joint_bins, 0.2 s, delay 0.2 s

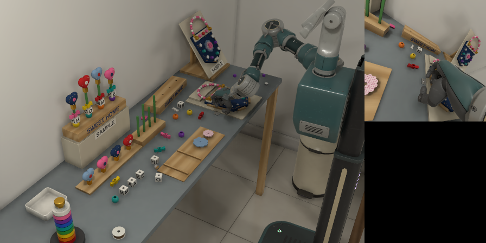R joints 95 38 -115 131 38 -95 121, 468 -99 55, 14 -7 -99, 91 -37 16, 15, tips 17 26 106, 17 68 108, 6 43 74, -10 40 66, -21 39 59. Torso joints 623. Base. Camera -147 1460 1155, 38 -73 -57, -89 -46 0

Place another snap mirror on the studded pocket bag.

128 109 125 119 117 132 116 39 128 128 128 128 128 128 128 128 128 128 128 128 128 128 128 128 128 128 128
